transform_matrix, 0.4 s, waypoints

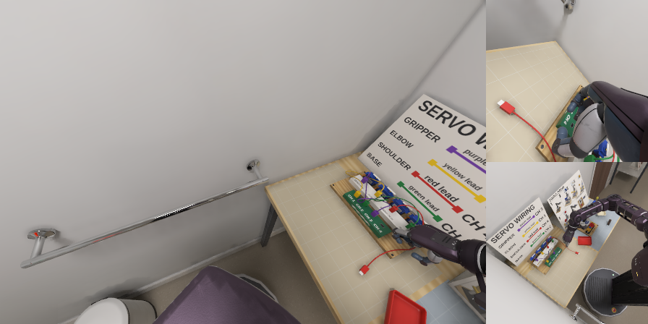R 476 -181 927, 6 -1 -100, 28 96 1, 15, tips 14 20 91, 14 59 92, 6 37 62, -8 33 56, -17 33 50. Base. Camera 106 48 1430, 46 43 -78, 67 -74 0
matrix: -0.957 0.284 0.057 0.476 0.283 0.959 -0.010 -0.181 -0.057 0.007 -0.998 0.927; gripper: 0.015; thumb: 0.014 0.020 0.091; index: 0.014 0.059 0.092; middle: 0.006 0.037 0.062; ring: -0.008 0.033 0.056; little: -0.017 0.033 0.050
base: 0.000 0.000 0.000

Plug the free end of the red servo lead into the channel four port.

matrix: -0.904 0.268 -0.332 0.434 0.252 0.963 0.094 -0.191 0.345 0.001 -0.939 0.871; index: 0.014 0.059 0.091; little: -0.018 0.033 0.050
